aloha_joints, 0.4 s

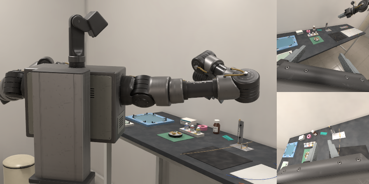R joints 45 96 -19 141 -83 -28 -3, 430 -546 1111, 75 -31 -58, -54 -79 -28, 33. L joints 69 38 -45 119 -59 5 -98, 504 43 1119, 16 -90 -40, -99 -14 -9, 110. Torso joints 710. Camera -1435 -510 1477, 97 17 -18, 18 -98 2
[1.200, 0.656, -0.793, 2.069, -1.027, 0.080, -1.718, 1.00, 0.791, 1.671, -0.330, 2.468, -1.455, -0.483, -0.054, 0.30, 0.710]

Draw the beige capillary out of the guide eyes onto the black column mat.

[1.199, 0.657, -0.792, 2.070, -1.027, 0.081, -1.719, 1.00, 0.206, 1.745, 0.074, 2.429, -1.387, -0.510, 0.037, 0.30, 0.710]
